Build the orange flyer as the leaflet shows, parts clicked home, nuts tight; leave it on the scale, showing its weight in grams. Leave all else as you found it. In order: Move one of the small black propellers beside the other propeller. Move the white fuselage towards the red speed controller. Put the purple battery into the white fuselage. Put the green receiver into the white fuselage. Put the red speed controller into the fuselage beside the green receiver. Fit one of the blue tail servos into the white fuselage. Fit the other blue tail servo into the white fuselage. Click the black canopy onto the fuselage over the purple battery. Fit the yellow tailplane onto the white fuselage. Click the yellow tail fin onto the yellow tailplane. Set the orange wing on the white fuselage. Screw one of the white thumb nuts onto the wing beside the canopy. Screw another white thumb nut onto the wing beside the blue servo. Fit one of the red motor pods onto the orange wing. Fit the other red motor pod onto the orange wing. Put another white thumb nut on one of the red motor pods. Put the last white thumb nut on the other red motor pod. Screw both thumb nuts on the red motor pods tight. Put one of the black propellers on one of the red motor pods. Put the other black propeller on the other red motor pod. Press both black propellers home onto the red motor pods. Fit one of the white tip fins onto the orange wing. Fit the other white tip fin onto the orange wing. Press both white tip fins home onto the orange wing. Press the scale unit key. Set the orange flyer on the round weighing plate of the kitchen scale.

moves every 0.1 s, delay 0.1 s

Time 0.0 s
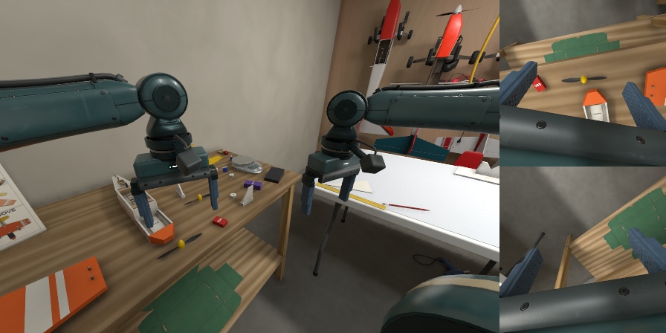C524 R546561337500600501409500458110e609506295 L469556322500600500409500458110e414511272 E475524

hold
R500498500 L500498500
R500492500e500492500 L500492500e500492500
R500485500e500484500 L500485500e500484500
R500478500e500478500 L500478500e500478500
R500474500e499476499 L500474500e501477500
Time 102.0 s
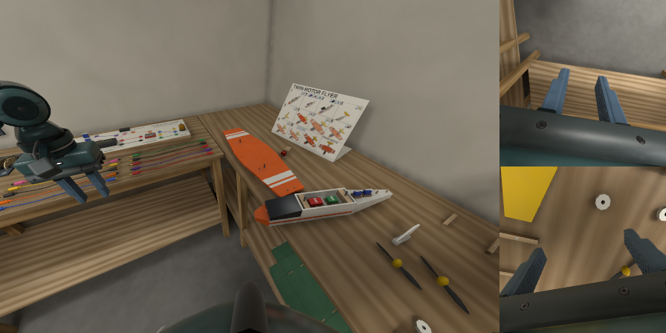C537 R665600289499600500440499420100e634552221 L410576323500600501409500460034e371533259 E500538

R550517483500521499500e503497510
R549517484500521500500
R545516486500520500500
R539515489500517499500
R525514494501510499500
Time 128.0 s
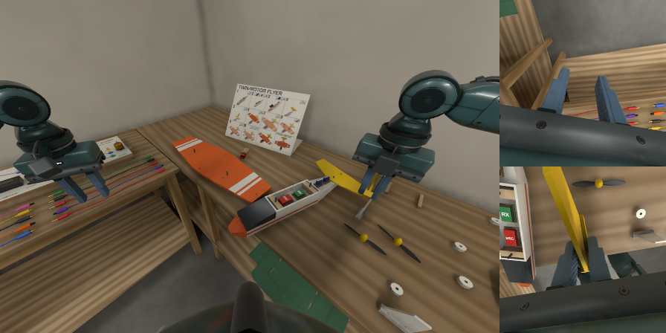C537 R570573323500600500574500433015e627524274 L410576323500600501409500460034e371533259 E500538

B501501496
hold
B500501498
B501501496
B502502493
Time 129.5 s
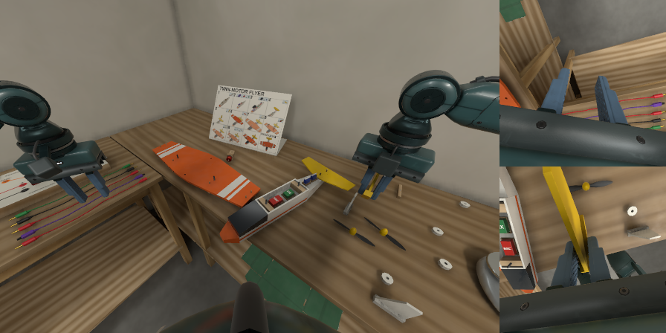C537 R570573323500600500574500433015e627524275 L410576323500600501409500460034e371533258 E500538

B504505484
B503504486
B503504487
B503504489
B502503491
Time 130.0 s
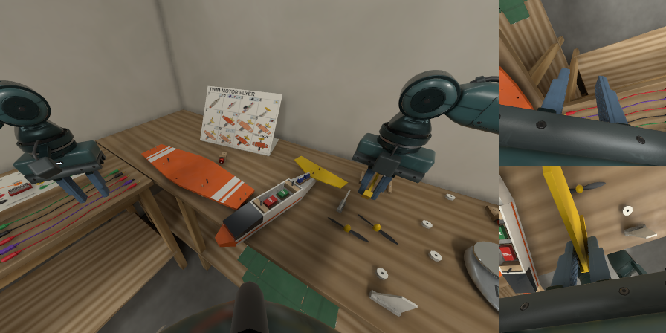C537 R570573323500600500574500433015e626525275 L410576323500600501409500460034e371533259 E500538

B501502494
B501501497
hold
B501501498
B501501496
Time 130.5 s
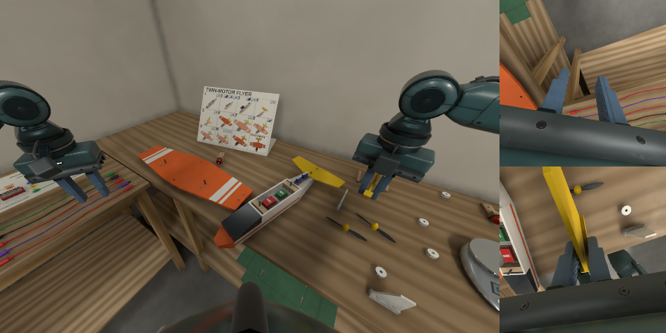C537 R570573323500600500574500433015e627524274 L410576323500600501409500460034e371533259 E500538

B502502493
B502503491
B503504489
B503504487
B504505486
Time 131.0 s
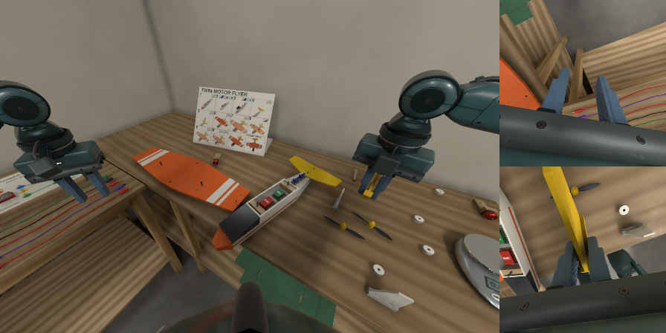C537 R570573323500600500574500433015e627524275 L410576323500600501409500460034e371533259 E500538

B504505484
B504506483
B504506483
B505506483
B505506483
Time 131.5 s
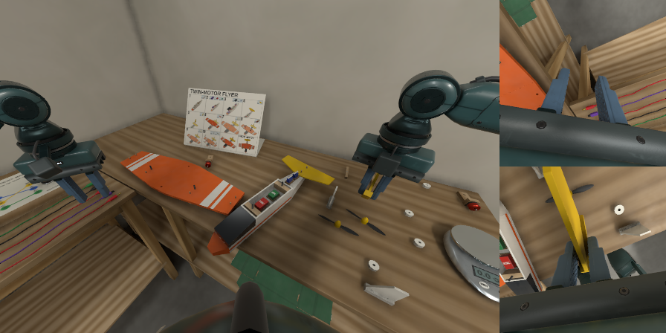C537 R570573323500600500574500433015e626524275 L410576323500600501409500460034e371533259 E500538

B504505483
B504505484
B504505485
B504505486
B503504488
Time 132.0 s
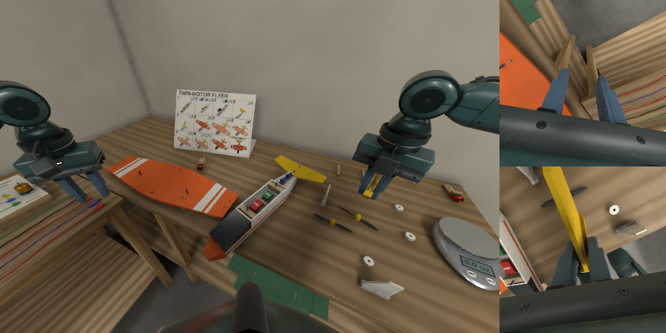C537 R570573323500600500574500433015e626524274 L410576323500600501409500460034e371533259 E500538

B502503491
B501502493
B501501495
hold
B501501499
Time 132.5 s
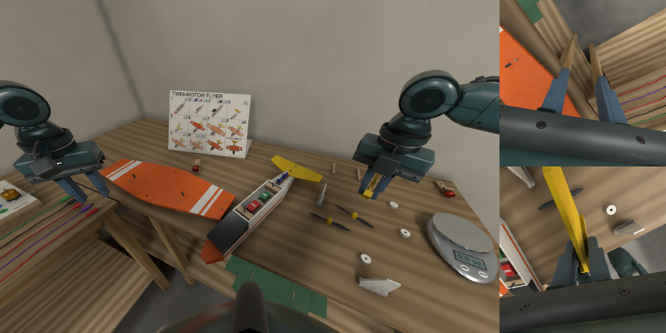C537 R570573323500600500574500433015e627524274 L410576323500600501409500460034e371533259 E500538

B501501497
B501502494
B502503492
B503504490
B503504488
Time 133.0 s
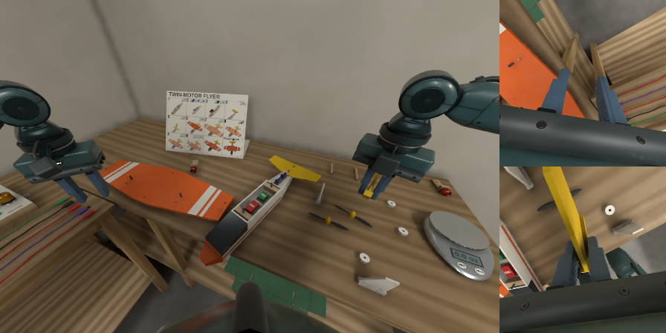C537 R570573323500600500574500433015e626524274 L410576323500600501409500460034e371533259 E500538

B503504486
B504505484
B505506483
B505506483
B504506483
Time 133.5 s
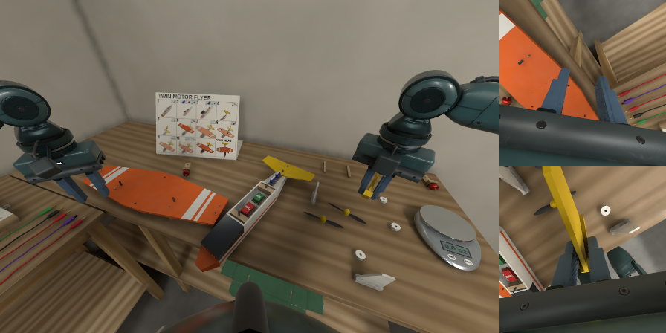C537 R570573323500600500574500433015e627524275 L410576323500600501409500460034e371533258 E500538

B504506483
B504506483
B504505483
B504505485
B504504487
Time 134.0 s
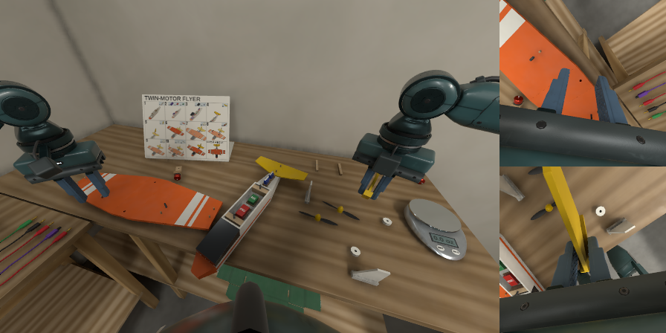C537 R570573323500600500574500433015e627524275 L410576323500600501409500460034e371533259 E500538

B503504488
B502503490
B502503493
B501502496
B501501497
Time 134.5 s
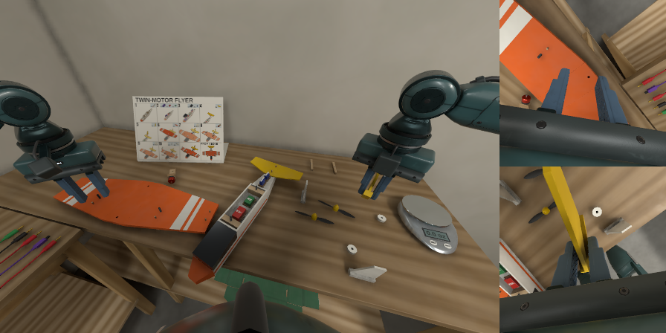C537 R570573323500600500574500433015e627524274 L410576323500600501409500460034e371533259 E500538

B501501495
B503503491
B503503489
hold
hold
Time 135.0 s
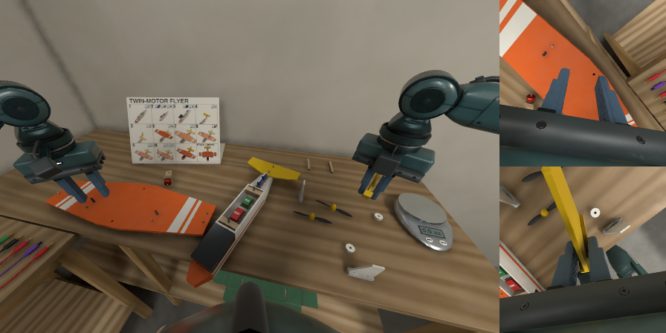C537 R570573323500600500574500433015e627524274 L410576323500600501409500460034e371533259 E500538

hold
hold
hold
hold
R500490500 L501490500
R497482503 L504482499500501500466
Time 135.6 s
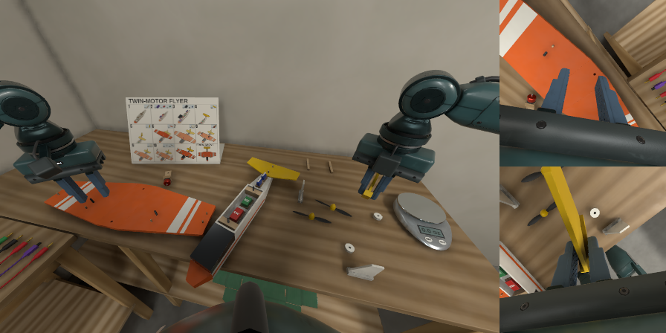C537 R570573323500600500574500433015e626524274 L410576323500600501409500460034e371533260 E500538

R488487515504499497500 L519487497500507500500
R479499528507498494500 L535501494500514500500
R472510538509497492500 L545513494500518500500
R470516540510497492500e468491536 L547518493500519500500
R470517540511497492500 L549520492499520500500
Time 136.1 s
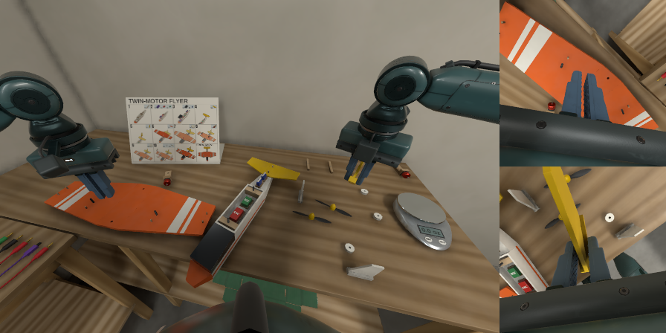C537 R562570333507599508576500435015e619520284 L422574321500600501403500475001e373531265 E500538

R470517541511497492500 L549520492499520500500e514496529
R470518541511496492500 L549520492500520499500e517496530
R469518541511496492500 L548520492500519499500e522498533
R469517541511497492500 L549520492500519500500e525501536
R469517541511497493500 L549520492500519500500e530502537
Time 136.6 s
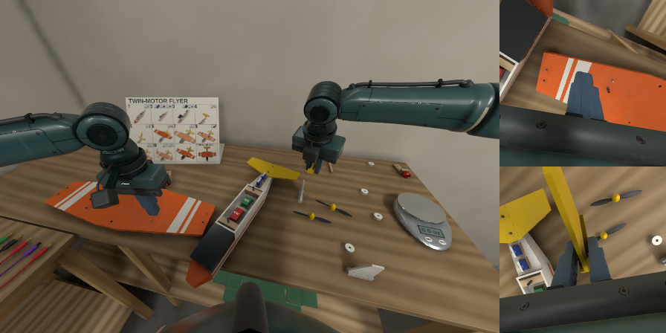C537 R546579354520594527580500440015e600519301 L448584317500600500401500511000e382530281 E500538

R469516541511497493500 L549520492500519499500e534504536
R469516541511497493500 L547520492500519499500e535504533
R469516541512496493500 L542518493500517500500
R469516541512496493500 L534517495500514500500
R469515541512496493500 L521516497500509499500
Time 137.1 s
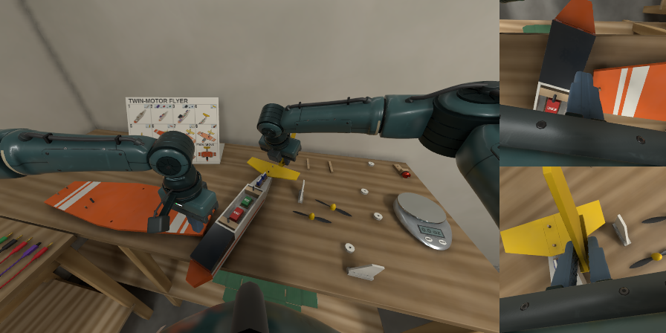C537 R530588375530584545583501444015e576524312 L472594313499600500410499543000e399531300 E500538

R468515540511497493500 L508515499
R472515535510497494500 L501509500
R477514529509497495500
R487514519506498497500e474515498 L500500500
R495514509e487509498
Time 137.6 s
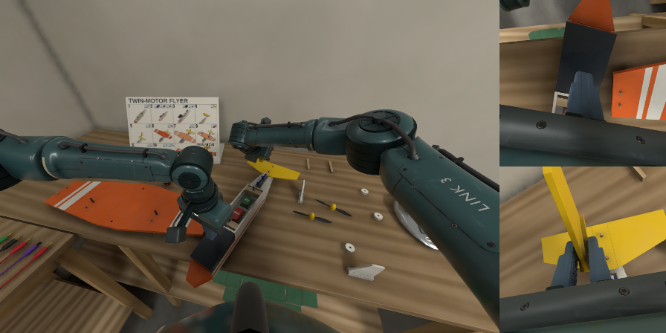C537 R515596393536571560586500449015e552535315 L478600312500600500414500550000e404534303 E500538

R500509503
hold
hold
hold
R508500495 L500507500
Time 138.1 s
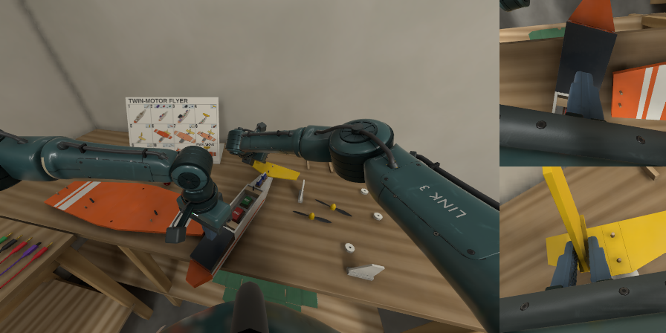C537 R513600395536570562586501450016e548538315 L478600312500600500414500550000e404534303 E500538

R516501490 L500514499
R522502487501500500500 L500517499
R521503487 L500514499
R515507491 L499509499
R508510496 L500503500
